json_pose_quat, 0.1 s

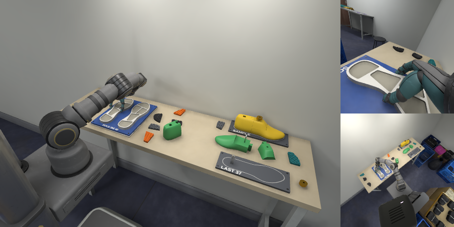R 480 124 32, -48 1 -88, 0 100 0, 60, tips 13 4 105, 18 75 106, 4 78 105. Base. Camera -259 -559 662, 75 35 -57, 43 -90 1
{"arm": {"position": [0.480, 0.124, 0.032], "rotation": [0.246, -0.001, -0.969, -0.003], "gripper": 0.060, "thumb": [0.013, 0.004, 0.105], "index": [0.018, 0.075, 0.106], "middle": [0.004, 0.078, 0.105]}, "base": [0.000, 0.000, 0.000]}

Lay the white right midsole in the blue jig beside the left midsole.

{"arm": {"position": [0.480, 0.124, 0.034], "rotation": [0.249, -0.001, -0.968, -0.002], "gripper": 0.067, "thumb": [0.014, -0.002, 0.105], "index": [0.018, 0.081, 0.106], "middle": [0.004, 0.084, 0.105]}}
